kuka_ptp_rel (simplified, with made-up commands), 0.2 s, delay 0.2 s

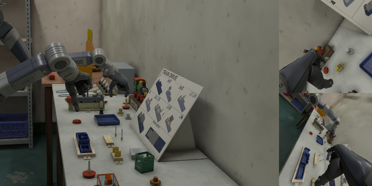R joints 59 33 -45 98 72 -93 -72, 472 -217 202, 30 15 -94, 21 96 21, 72, tips 15 -12 123, 15 106 124, 6 43 74, -10 40 67, -21 39 60. L joints 15 44 -23 57 -5 -63 2, 671 303 102, -2 34 -94, -100 -2 1, 40, tips 15 -9 124, 15 -84 125, 6 -43 74, -10 -40 66, -21 -39 60. Torso joints 651. Base. Camera 460 -1458 517, 17 96 -22, 98 -17 5

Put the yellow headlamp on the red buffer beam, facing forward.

R: GRIP(71.6)
L: PTP_REL {A1 -0.84, A2 0.47, A3 -0.10, A4 -2.69, A5 -1.32, A6 1.19, A7 2.60}
L: GRIP(39.6)
